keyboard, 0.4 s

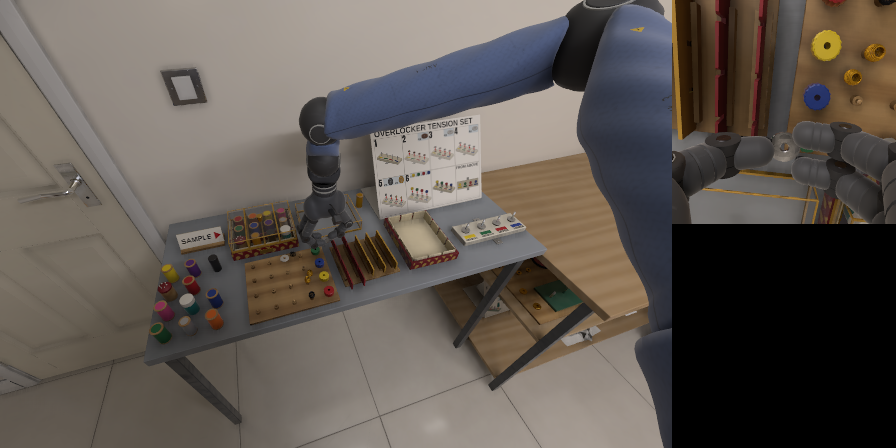R -31 586 550, -1 100 0, -93 -1 -36, 13, tips 0 -19 159, 15 16 160, -15 17 160. Base. Head 4 43. Camera 660, 0 69 72, 100 0 0

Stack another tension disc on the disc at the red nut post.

> d91 w20 q6 x13
